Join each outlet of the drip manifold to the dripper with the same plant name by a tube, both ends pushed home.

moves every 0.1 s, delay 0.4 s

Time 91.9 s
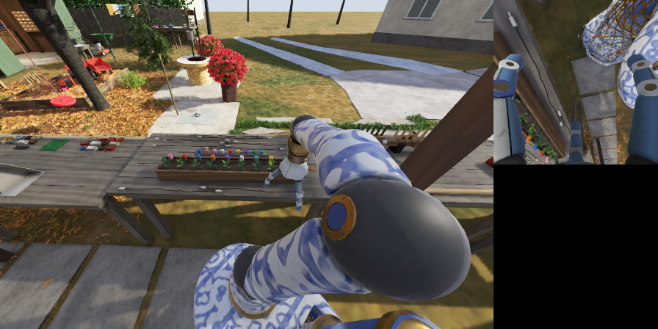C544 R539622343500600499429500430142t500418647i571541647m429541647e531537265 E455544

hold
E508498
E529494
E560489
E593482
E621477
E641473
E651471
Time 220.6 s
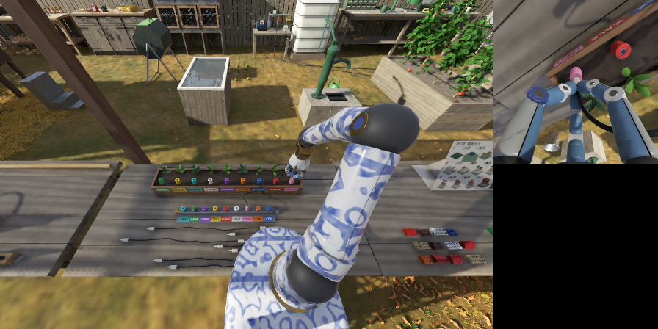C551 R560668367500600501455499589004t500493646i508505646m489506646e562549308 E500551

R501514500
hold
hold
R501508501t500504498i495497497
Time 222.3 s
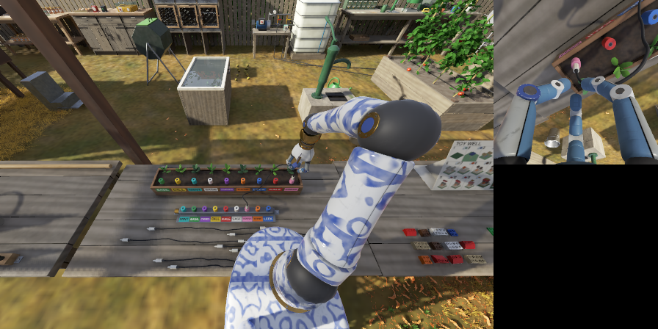C551 R560651366500600501455499589018t500483647i515509646m486509647e559542299 E500551

B501502500
B503509500
B505519500
B507529500
B509538500
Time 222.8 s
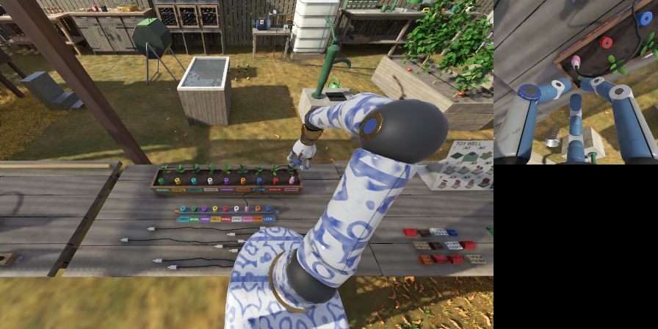C551 R560647366500600500455500589017t500484647i514509646m486508647e558541297 E500551

B511546500
B512553500
B513557500
B514559500
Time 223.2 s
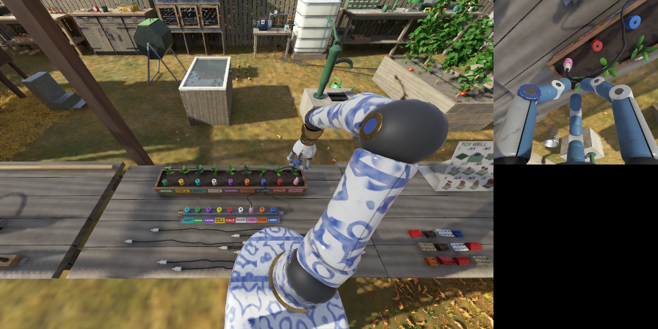C551 R560647366500600500455500589017t500484647i514509646m486508647e558541297 E500551

B514560500
B514560500
B513558500
B512553500
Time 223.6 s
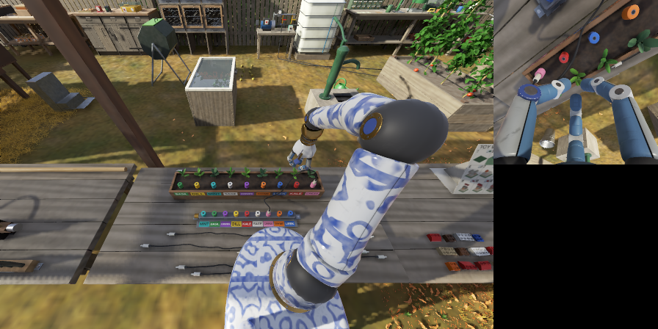C551 R560647366500600500455500589017t500484647i514509646m486508647e558541297 E500551

B511546499
B509539499
B507530500
B505521501
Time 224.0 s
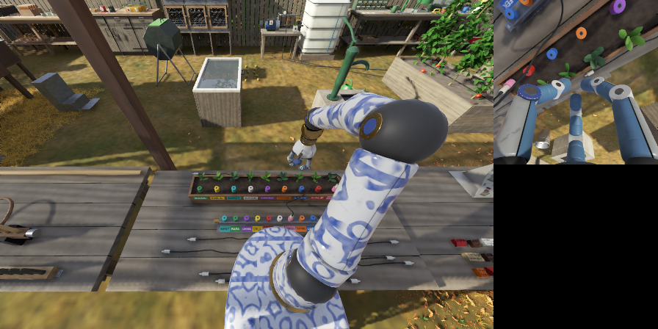C551 R560647366500600500455500589017t500484647i514509646m486508647e558541297 E500551

B503511500
hold
hold
hold
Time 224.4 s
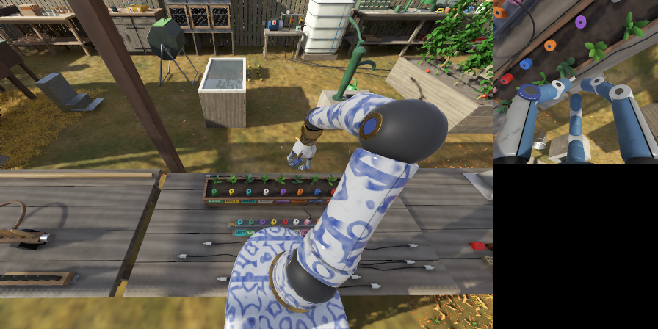C551 R560647366500600500455500589017t500484647i514509646m486508647e557541297 E500551

hold
hold
hold
R490501503497506502500
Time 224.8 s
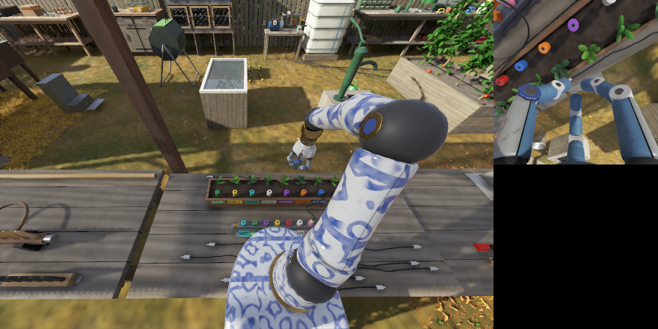C551 R560647366500600500455500589017t500484647i514509646m486508647e558541297 E500551

R478501506495514503500
R468503509494521504500
R461503510495527505500
R458503511499532504500
